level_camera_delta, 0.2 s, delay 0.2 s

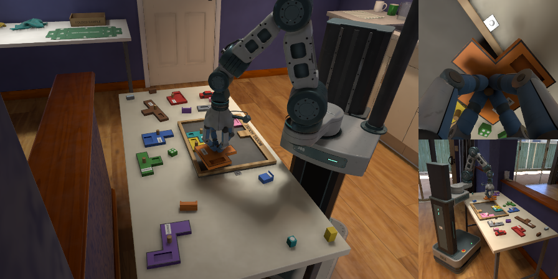R 49 630 897, 0 100 -1, -90 0 -43, 7, tips 0 -13 156, 14 0 157, 0 13 157, -12 0 157. Base. Camera 729, 1 56 83, 100 -3 0

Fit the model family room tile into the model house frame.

R489536544501516500493t500520488i468500477m500471480r532500478
